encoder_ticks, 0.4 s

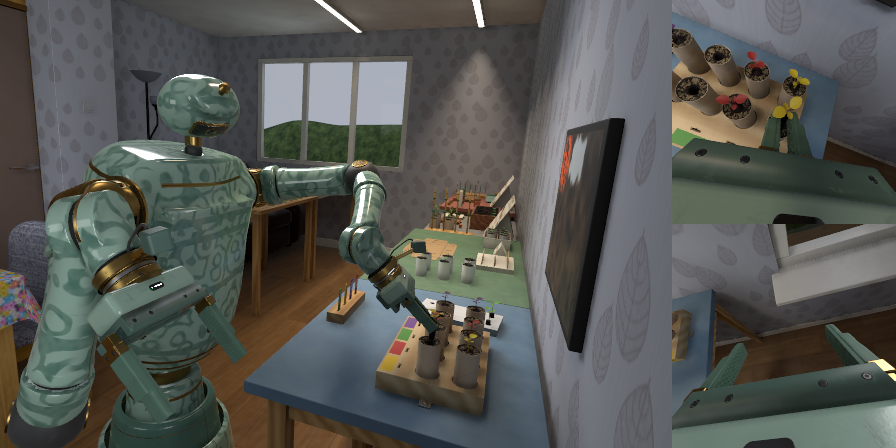R joints 32 31 30 137 150 164 111, 455 -408 242, 71 1 -70, 0 -100 -1, 110. L joints 113 13 -115 94 77 -86 130, 631 60 148, 70 14 -71, 19 -98 -1, 11. Torso joints 255. Base. Camera 730 -740 502, -36 91 -20, 93 37 5
2407,2397,2387,3605,3755,3915,3315,110,3330,2193,738,3117,2929,1067,3526,11,255,0,0,2048

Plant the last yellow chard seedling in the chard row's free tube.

2407,2398,2387,3605,3755,3915,3315,110,3305,2189,728,3112,2901,1073,3540,10,255,0,0,2048
